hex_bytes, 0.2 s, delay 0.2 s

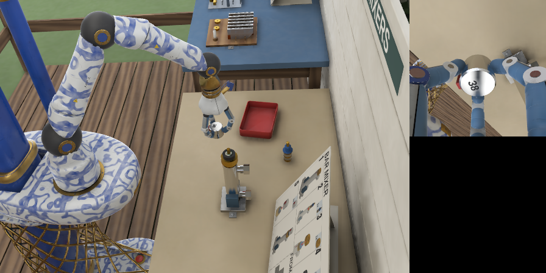R -75 1045 1141, 1 100 0, 37 0 -93, 37, tips 0 -26 146, 22 13 146, -24 14 146. Base. Camera 1227, -7 68 73, 99 11 0

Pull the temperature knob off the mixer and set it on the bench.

7FE7F9A057FB800896D89800800800800800800800800800800800800
